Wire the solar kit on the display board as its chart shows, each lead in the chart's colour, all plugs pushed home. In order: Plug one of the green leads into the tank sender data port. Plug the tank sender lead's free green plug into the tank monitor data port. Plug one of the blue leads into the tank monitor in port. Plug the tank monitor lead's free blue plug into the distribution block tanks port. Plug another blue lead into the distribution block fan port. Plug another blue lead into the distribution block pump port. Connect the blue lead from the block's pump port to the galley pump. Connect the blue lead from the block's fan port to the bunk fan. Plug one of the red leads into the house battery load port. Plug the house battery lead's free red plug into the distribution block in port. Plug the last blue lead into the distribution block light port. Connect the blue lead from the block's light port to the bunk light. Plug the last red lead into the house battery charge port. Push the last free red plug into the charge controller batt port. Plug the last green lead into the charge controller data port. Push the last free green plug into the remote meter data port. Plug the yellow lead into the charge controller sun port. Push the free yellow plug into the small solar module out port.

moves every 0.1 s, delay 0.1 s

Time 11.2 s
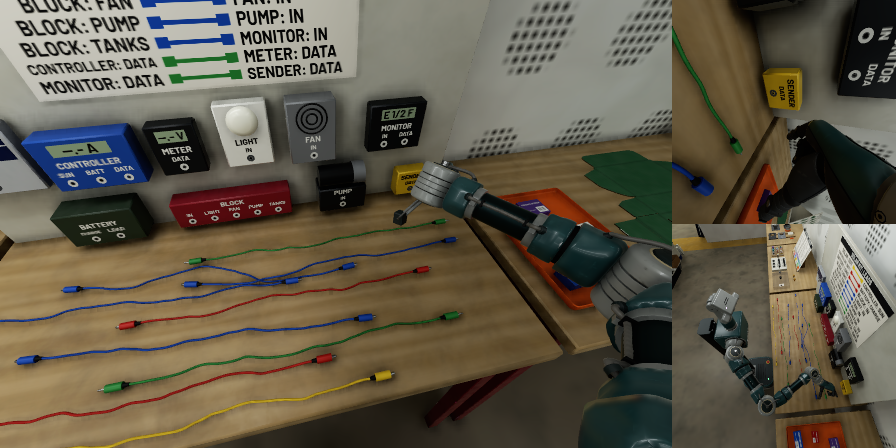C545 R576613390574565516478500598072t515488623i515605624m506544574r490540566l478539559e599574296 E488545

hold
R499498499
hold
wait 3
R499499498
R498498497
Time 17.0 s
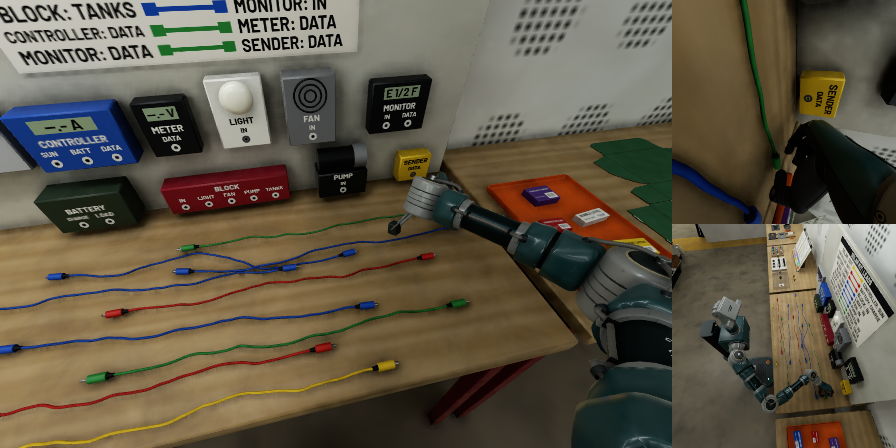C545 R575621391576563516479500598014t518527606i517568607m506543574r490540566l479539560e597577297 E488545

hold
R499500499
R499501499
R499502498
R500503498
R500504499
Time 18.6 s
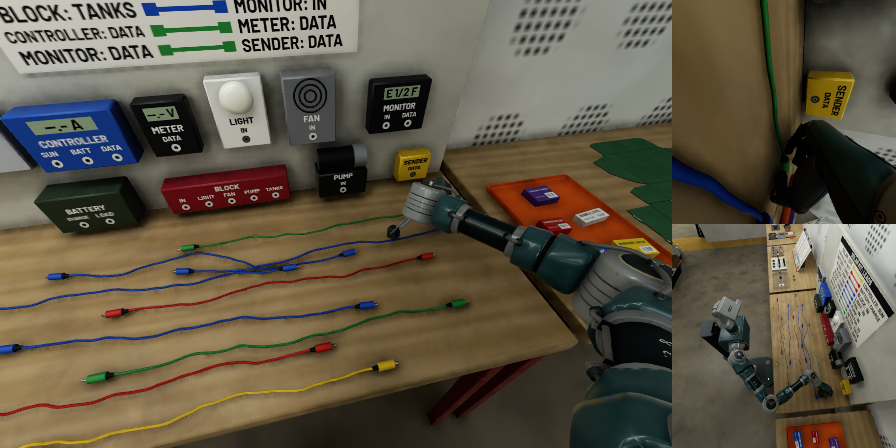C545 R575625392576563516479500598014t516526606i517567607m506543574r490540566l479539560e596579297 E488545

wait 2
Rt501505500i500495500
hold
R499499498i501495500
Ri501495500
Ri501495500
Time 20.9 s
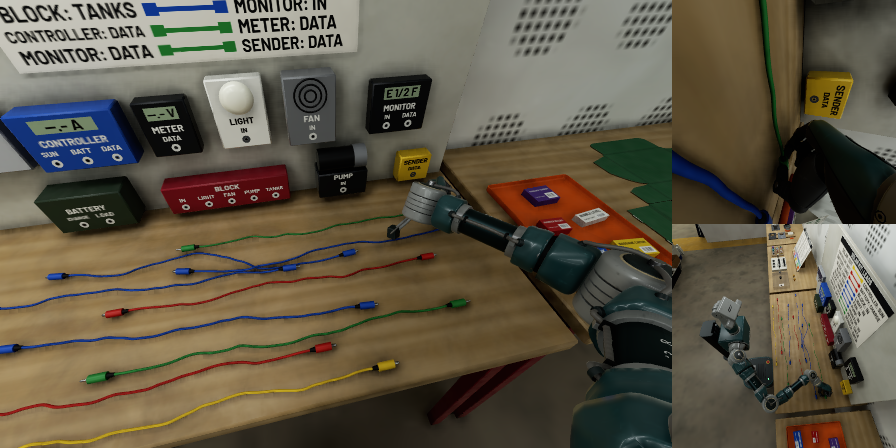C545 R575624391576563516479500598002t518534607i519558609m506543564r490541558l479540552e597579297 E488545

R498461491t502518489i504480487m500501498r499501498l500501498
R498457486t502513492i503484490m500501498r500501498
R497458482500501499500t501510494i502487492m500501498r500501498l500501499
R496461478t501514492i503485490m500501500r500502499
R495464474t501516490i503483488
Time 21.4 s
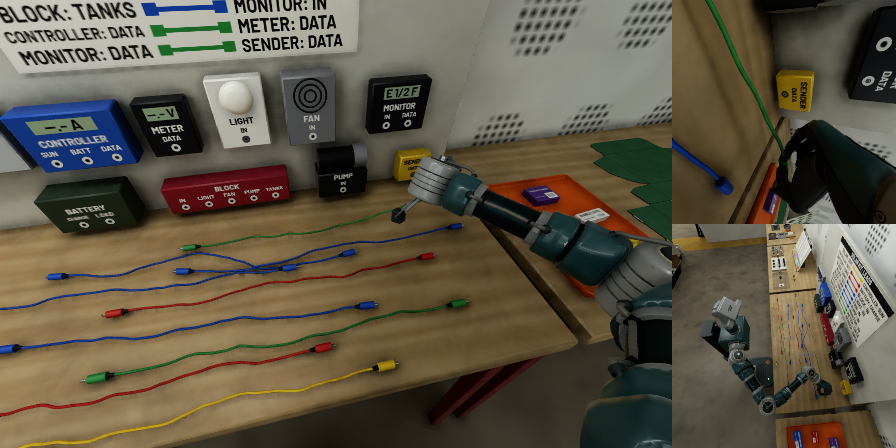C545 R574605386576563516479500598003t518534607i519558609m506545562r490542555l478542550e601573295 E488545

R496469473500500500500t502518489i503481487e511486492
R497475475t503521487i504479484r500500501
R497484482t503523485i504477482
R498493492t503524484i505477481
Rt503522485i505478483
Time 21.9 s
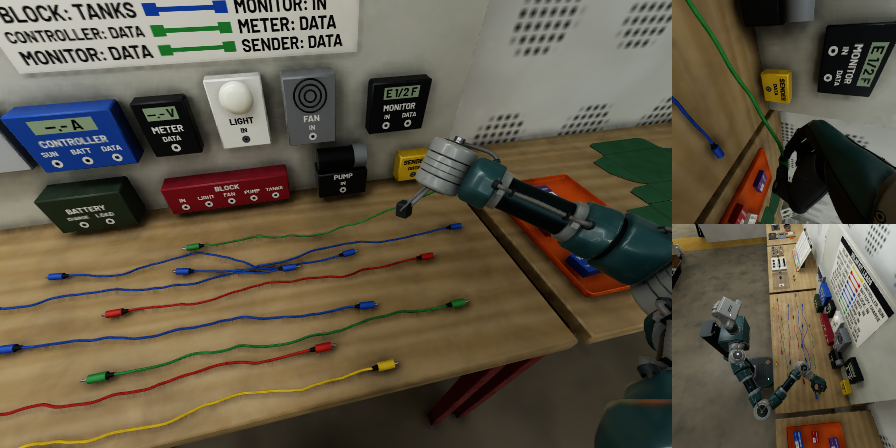C545 R573591374576563517479499598003t518534607i518558609m506546562r490543556l478542550e606567292 E488545

Rt502518489i504481487m500500499r500501499
Rt501514492i503485490r499501498l500500499
R499499498t501511494i503488492
Rr499500500l501500500
Ri501488492m500500501r500500501
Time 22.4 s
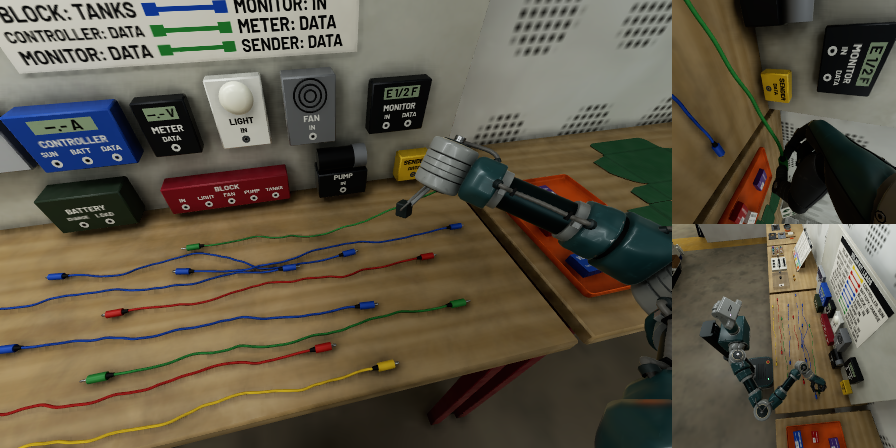C545 R573591374576563516479500598003t518534607i520557609m506546561r489544554l478542549e606567292 E488545

hold
hold
hold
Rt504510496i494489493l500499501
hold
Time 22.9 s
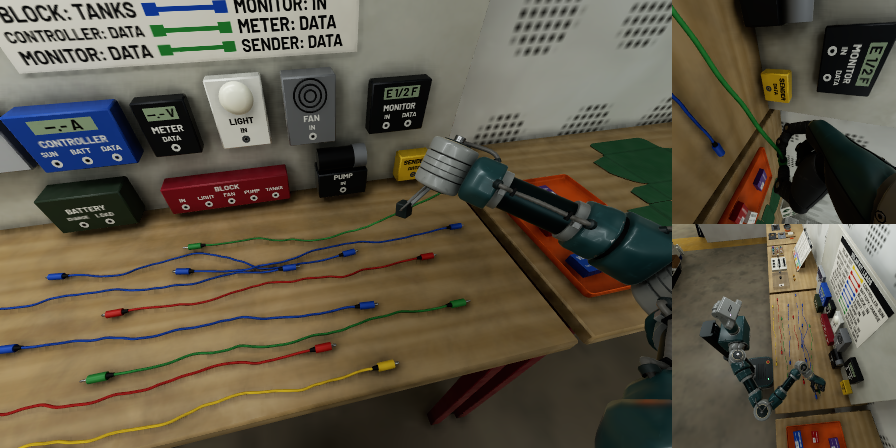C545 R573591374576563516479500598000t516535605i527555608m506546562r490544555l478542550e606567292 E488545

hold
hold
Rt501512493i502489493
hold
hold
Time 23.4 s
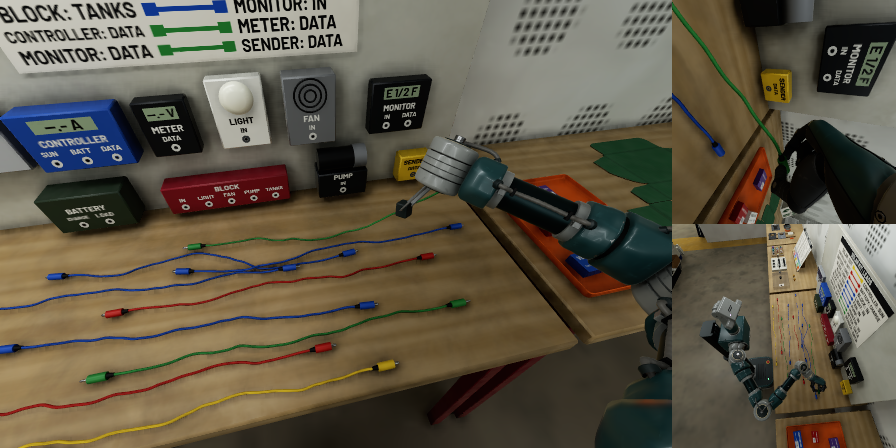C545 R573591374576563516479500598003t520533607i518557608m506546562r490544556l478542551e606567292 E488545

hold
R497500501499495499500
R494501504498491498500
R493502506498487497500
R492503508497483496500
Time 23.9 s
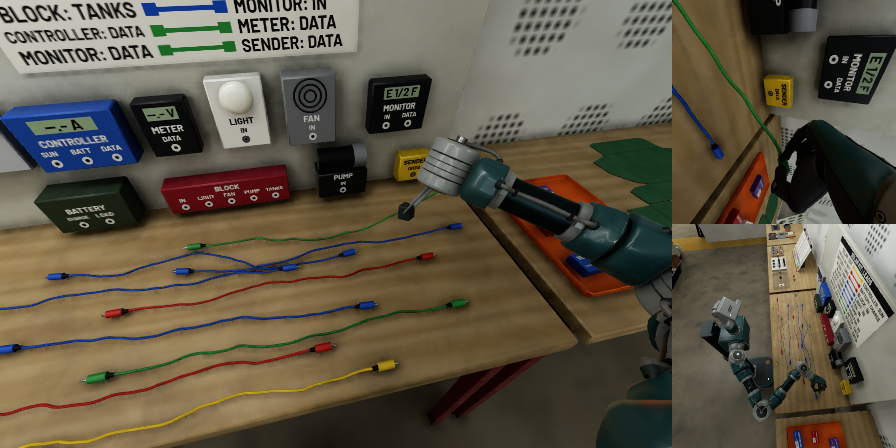C545 R571591375576562522471502596003t520533607i518557608m506546562r490544556l478542551e606567291 E488545

R492503509497482496500t501513492i503488492
R493504509497482496500
R493505509497482496500t500516491i503486491
R494505509497481496500t501518489i504484489
R495505510497481497500t501521487i504482487
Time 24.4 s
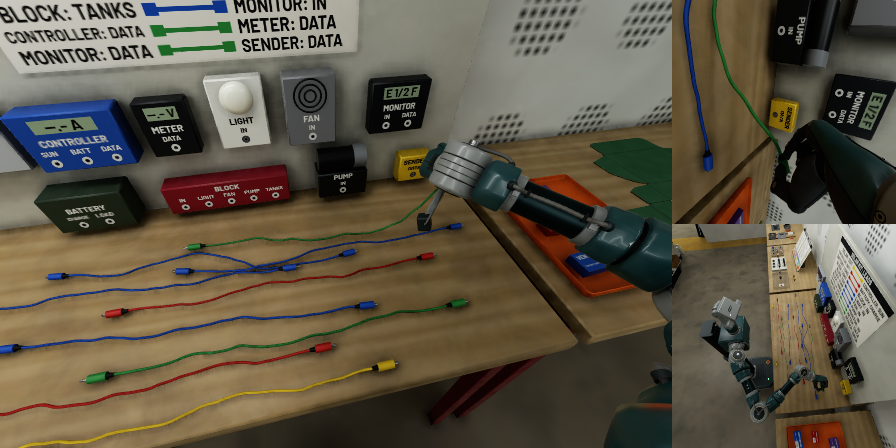C545 R568593381571558540445511583003t520533607i518557608m506546562r490544556l478542551e609566288 E488545

R495505510497482497500t501523485i505480485
R495505510496482496500t501525483i505478483
R495505510496482496500
R496505510497482496500
R497506510497482496500
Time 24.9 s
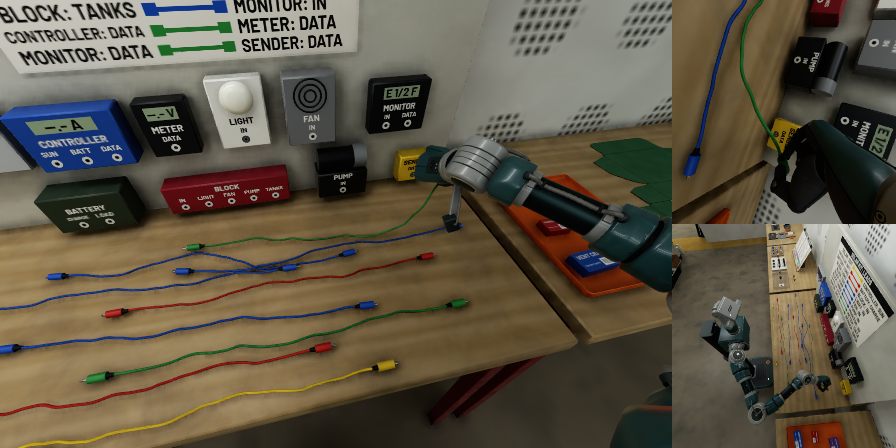C545 R565597388558557558422521559003t520533607i519557608m506546562r490544556l478542551e610564286 E488545

R497506510497482497500
R497506510497482497500
R497506510497482496500
R497506510497481496500
R497507510497481496500
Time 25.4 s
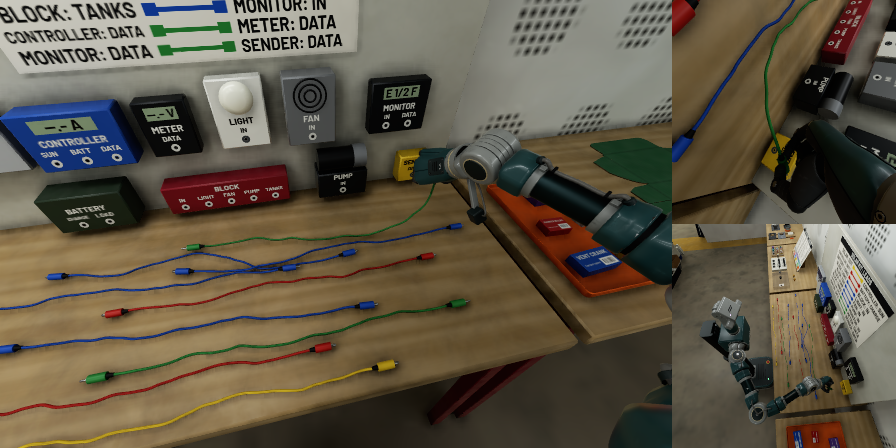C545 R563601395539557572408530525003t520533607i519557608m506546562r490544556l478542551e610563287 E488545

R498507511497482496500e492499511
R498506511496482496500t500523484i505479485
R498505511496482496500t499519487i504482488
R497506511497481496500t498515490i503486491m500500499r500500499l500501499
R498507511497482496500t498512493i503489494
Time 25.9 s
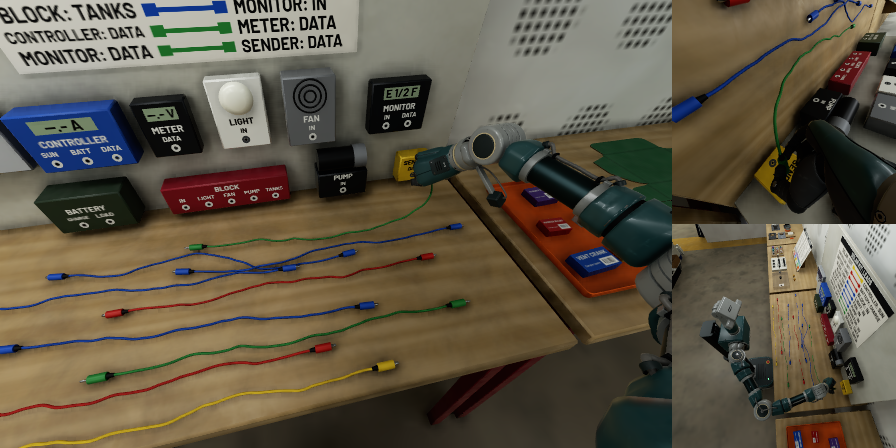C545 R561605401520560578407537495003t520533607i518557608m506546562r490544556l478542551e605564292 E488545

R497507511498488497500i502489493
R497506510499495498500m500500501l501500501
R497503506500498499500
R499501502
R499500500
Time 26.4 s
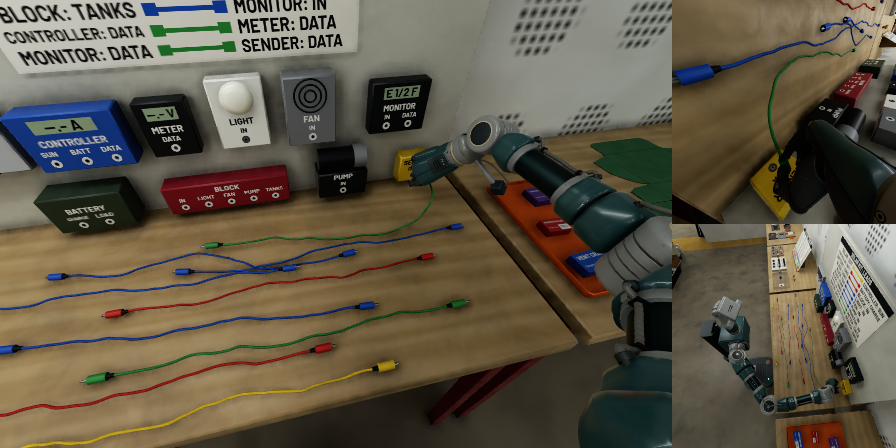C545 R560608407507562578411540477003t517534606i518558609m506546562r490544555l478542551e599566299 E488545

hold
hold
hold
R500508500500501499500
R501516502
R500520504500501499500
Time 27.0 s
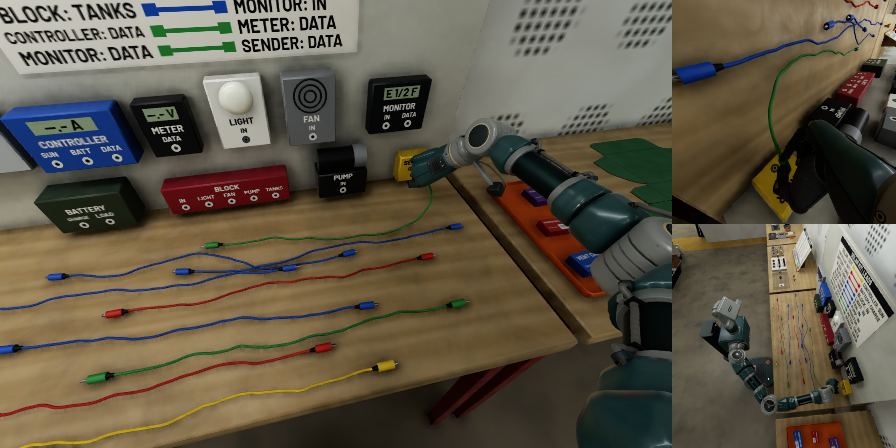C545 R560611408508562578412541477003t517534606i518558609m506546562r490544555l478542551e598567300 E488545

R499518506
R497512507
R497506506
R497502503
R498501501
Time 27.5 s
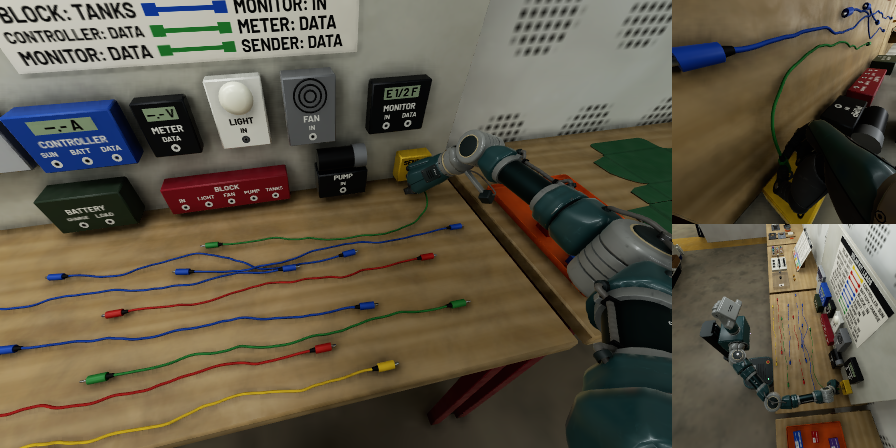C545 R560618411509562578412541478003t517534606i518558609m506546562r490544555l478542551e594571302 E488545

hold
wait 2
R499499500
R498500501
R497501503
R496501504
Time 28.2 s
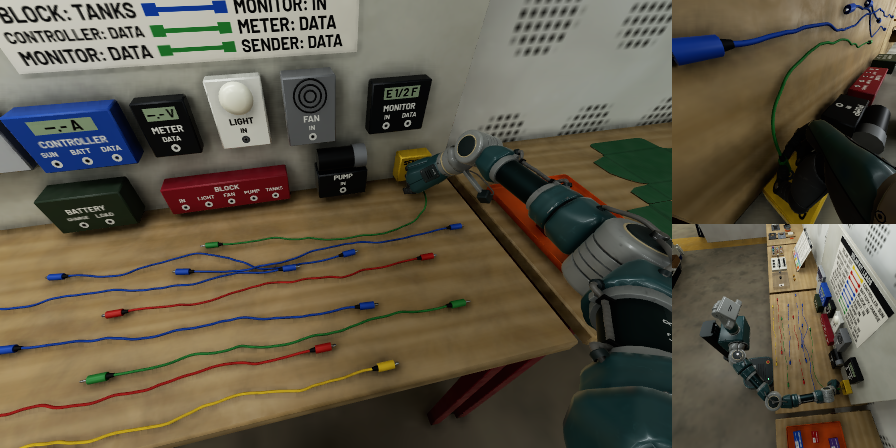C545 R559619413509562578412541478003t517534606i518558609m506546562r490544555l478542551e592571303 E488545

R497499503
R498497501
R498496500
R497494500
R497493500t502514493i503485491r500500501
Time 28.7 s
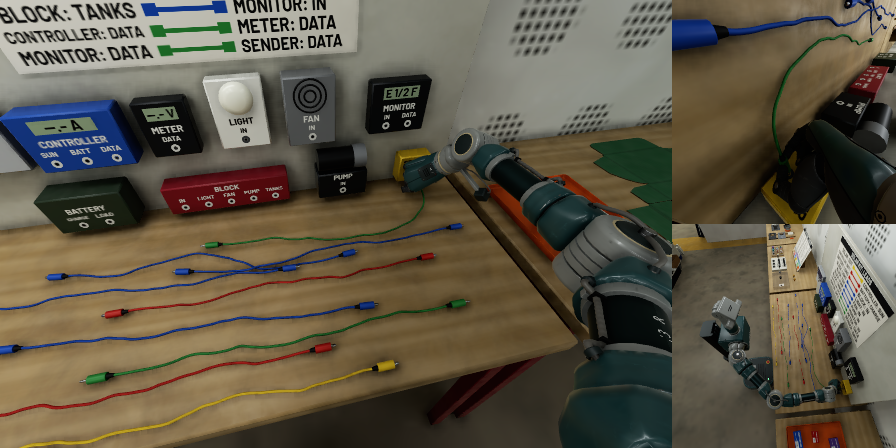C545 R558619414509562578412541478003t517534606i518558609m506546562r490544555l478542551e590571305 E488545

R497494499t502516491i504483489
R499496499t502519489i504481487
R500498500t502521487i505479485
Rt502523485i505478483
Rt502524484i505477482
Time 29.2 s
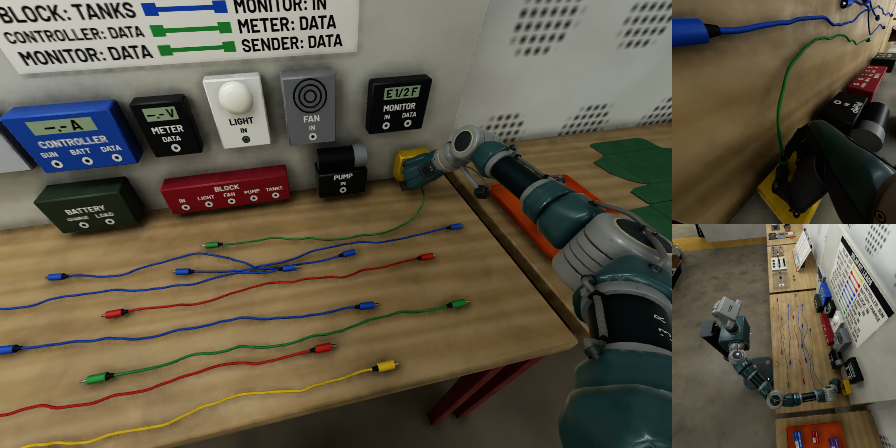C545 R558617414509562578412541478003t519534607i518558608m506546562r490544556l478542551e590571305 E488545

hold
Ri505477482
hold
R499498501
R499498503
